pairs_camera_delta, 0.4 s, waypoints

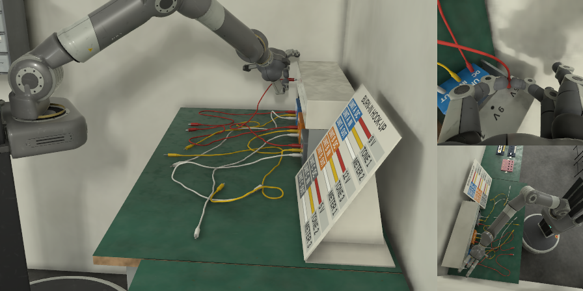R 244 -240 1826, 51 26 82, 10 -96 25, 3, tips 0 -16 159, 30 93 177, 0 10 161, -30 93 177. Base. Camera 560, 0 -94 -35

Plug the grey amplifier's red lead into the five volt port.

position x=+4 y=+0 z=+0 rotation rx=+0.0 ry=+0.1 rz=+0.0 grip=-3 thumb thumb_x=+0 thumb_y=+12 thumb_z=-8 index index_x=+0 index_y=+1 index_z=+0 middle middle_x=+0 middle_y=-18 middle_z=-12 ring ring_x=+0 ring_y=+1 ring_z=-1 | base forward=+0 left=+0 turn_left=+0.0
